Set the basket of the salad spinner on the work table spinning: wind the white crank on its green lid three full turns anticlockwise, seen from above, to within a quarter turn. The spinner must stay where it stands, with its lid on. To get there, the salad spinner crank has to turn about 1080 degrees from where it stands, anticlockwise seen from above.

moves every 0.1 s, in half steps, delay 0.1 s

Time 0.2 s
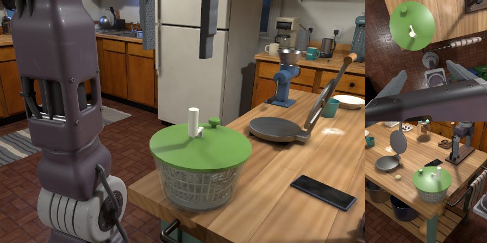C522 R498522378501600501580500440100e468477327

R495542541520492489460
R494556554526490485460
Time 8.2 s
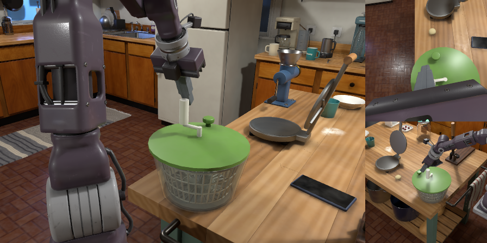C522 R503561428522588542589499455000e467479344

R479502421499500502500
R494500417e529496412
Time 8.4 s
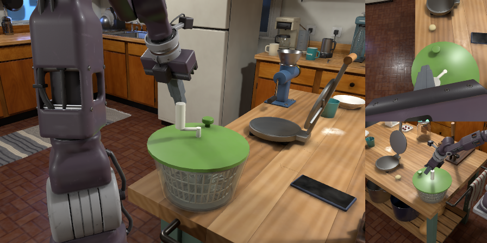C522 R499561421522588542589499455000e470477335

R515500419
R532500426
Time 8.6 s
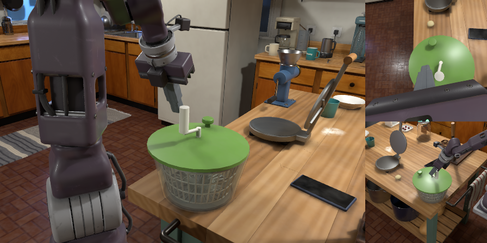C522 R499561413521588542589500455000e473477326

R546502437
R560502452
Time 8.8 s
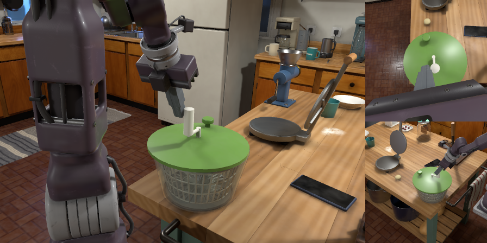C522 R502561406521588543589500455000e474478321

R567500470
R574500486
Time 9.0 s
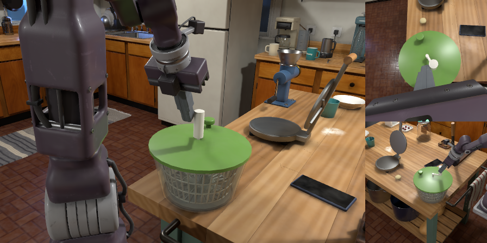C522 R506561403521588542590500455000e475478319

R573500507
R570500525e482496582
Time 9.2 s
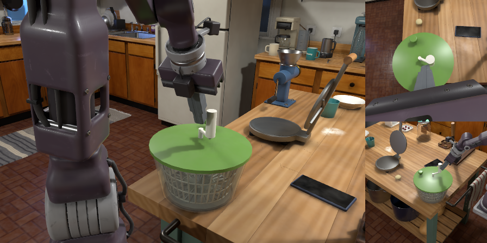C522 R513561401520588542589501455000e476478320

R564498545
R557500559
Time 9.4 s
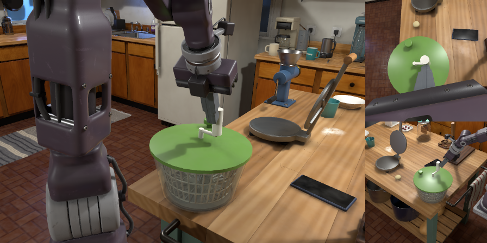C522 R521561404520589542589501455000e473477332

R540500574
R524500580
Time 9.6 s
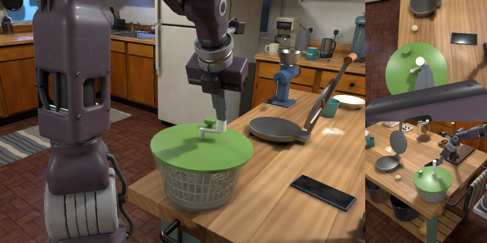C522 R527561410520589542589500455000e471479345

R505500580
R488500580
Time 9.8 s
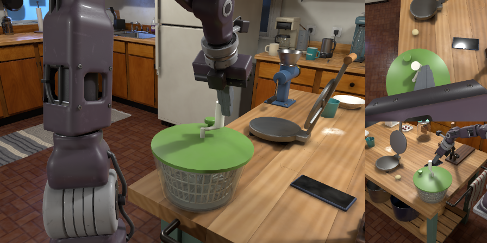C522 R529561417521589541589500455000e471481353

R469500572
R453500565
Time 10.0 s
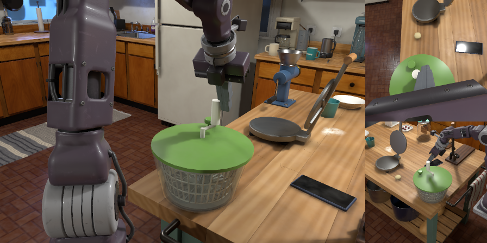C522 R528561423521589541589500455000e471482356

R442500549
R434498533
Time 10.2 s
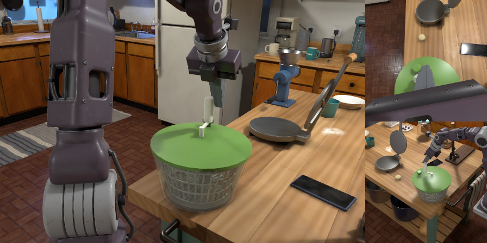C522 R522561431521589541589500455000e467483360

R427500512e473492476
R426500494e485486454
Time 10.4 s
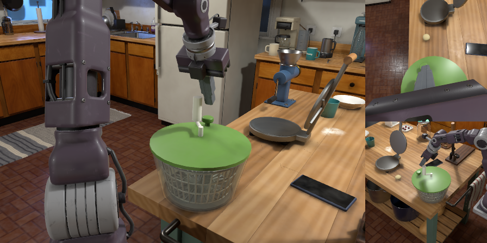C522 R516561434521589541589500455000e464483359

R431500473e498480438
R436500457e513478423
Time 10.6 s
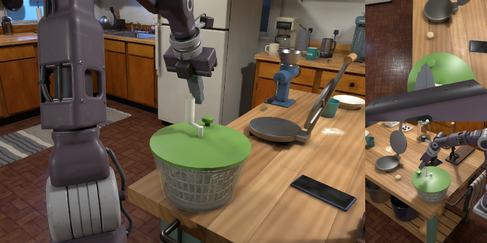C522 R509561433522588542589500455000e463481353

R449500441e529478412
R460502431
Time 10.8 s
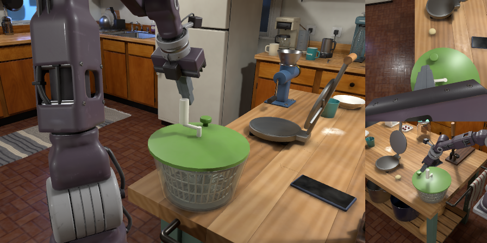C522 R503561428521588542589500455000e466479345

R477502423
R493502421e538494412
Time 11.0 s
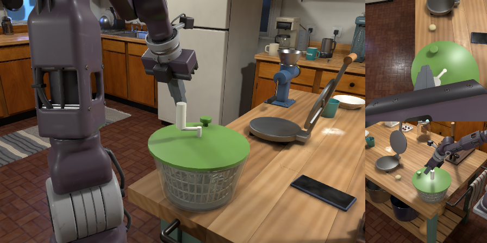C522 R499561421521588542589500455000e470477335

R509500428e525500426
R521500441e510502446
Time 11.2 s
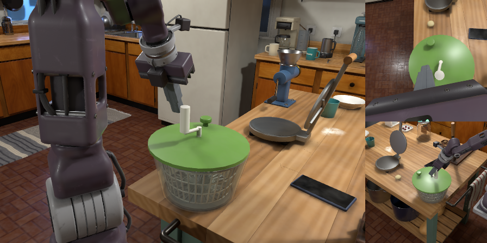C522 R499561414521588542589500455000e473477327

R522500459e504502465
R518496473e501502477
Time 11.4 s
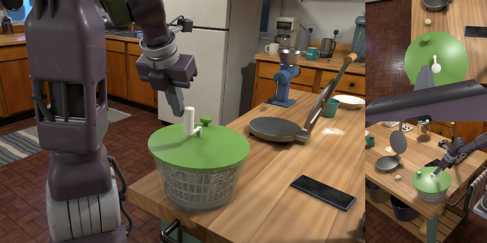C522 R501561408521588542589500455000e473478323

R506480485
R497460492
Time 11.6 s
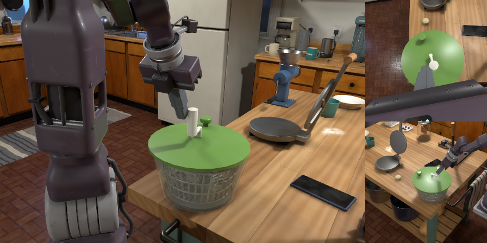C522 R502561406521588542589500455000e474478321

R487436490
R484426487
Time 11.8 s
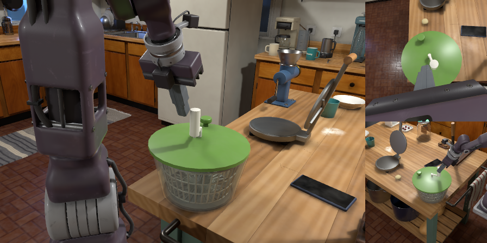C522 R502556405521588542589500455000e475478318

R489446489
R495476496
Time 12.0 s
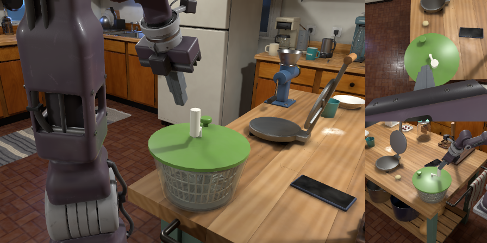C522 R500548404521588542589500455000e475479314

hold
hold
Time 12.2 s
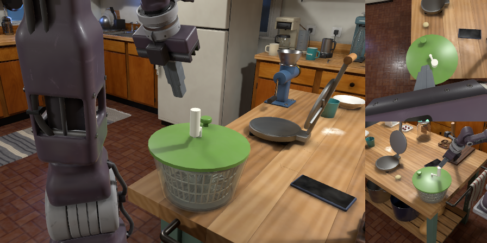C522 R500547404521588542589500455000e475479314

R493488486500500500540
R485474470500500500540
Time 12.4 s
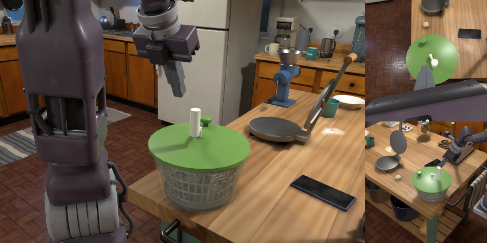C522 R500547403521588542589500455000e476479314

R476458450500500500540
R472454444500500500540
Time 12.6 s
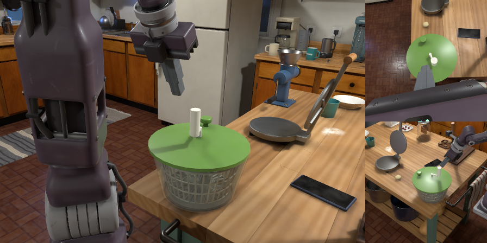C522 R498544400521588542589500455000e477480308

R475458448500500500540
R480468461500500500540
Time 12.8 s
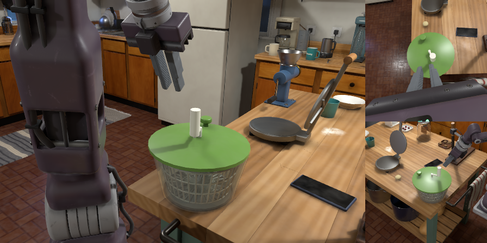C522 R495539394521588542589500455040e477482302

R488482477497500501540
R495492491497500501540
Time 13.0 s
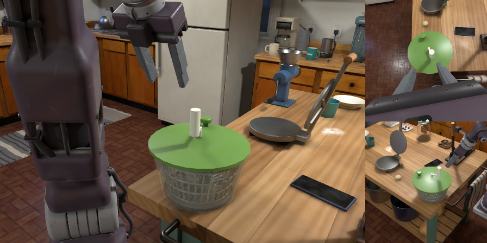C522 R493536391522588543589500455079e478483300

R500500500499500502522
R500502500500500500500
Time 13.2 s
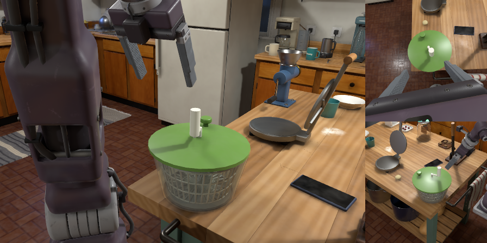C522 R493536390521588542589500455110e478483300

R500500500
hold
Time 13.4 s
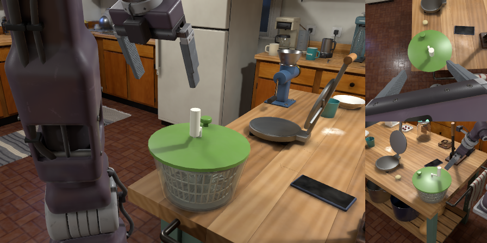C522 R493536390521588542589500455110e478483300

hold
hold
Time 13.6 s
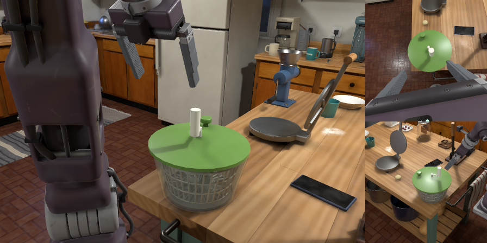C522 R493536390521588542589500455110e478483300

hold
hold
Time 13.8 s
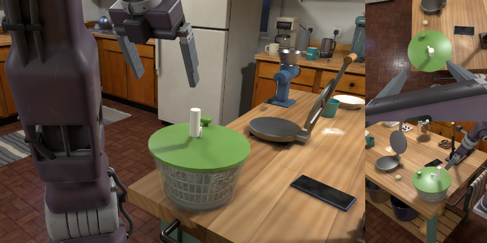C522 R493536390521588542589500455110e478483300

hold
hold
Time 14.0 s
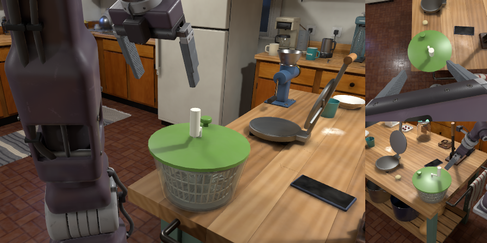C522 R493536390521588542589500455110e478483300

hold
hold
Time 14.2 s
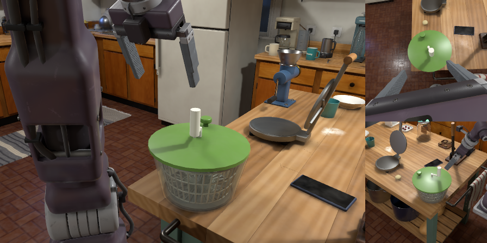C522 R493536390521588542589500455110e478483300

done
